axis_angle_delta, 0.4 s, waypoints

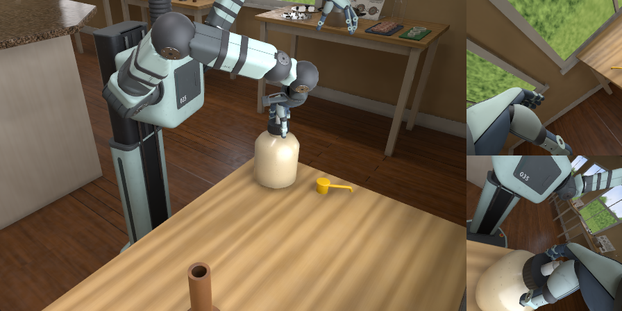R 450 -63 170, 0 0 -100, -60 80 0, 70, tips 13 -2 105, 20 80 105, 5 80 105, -8 34 55. L 507 245 366, 0 0 -100, -100 0 0, 81, tips 13 10 103, 18 -89 104, 3 -89 105, -11 -90 102. Base. Camera 718 -918 641, -36 76 -54, 90 43 0

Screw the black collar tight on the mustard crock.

right position: -0.2 0.1 0.0; rotation: 0.00 0.01 1.00 50.0; gripper: 7.1; thumb: 0.0 0.0 0.0; index: 0.0 0.0 0.0; ring: 0.0 0.0 -0.1
left position: -0.1 0.0 0.0; rotation: -0.56 -0.82 -0.15 0.1
base: 0.0 0.0 0.0
